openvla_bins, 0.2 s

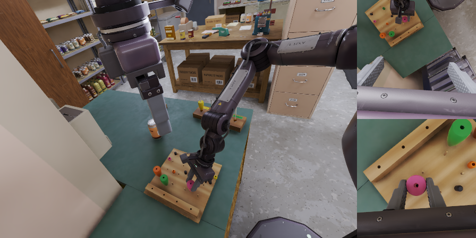R 52 261 647, -30 84 45, -42 -54 73, 32. L -46 -21 291, 17 75 64, 39 55 -74, 110. Base. Camera 677, -17 -75 -64

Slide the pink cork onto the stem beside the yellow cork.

129 111 125 128 128 128 63 128 128 128 128 128 128 255 128 128 128
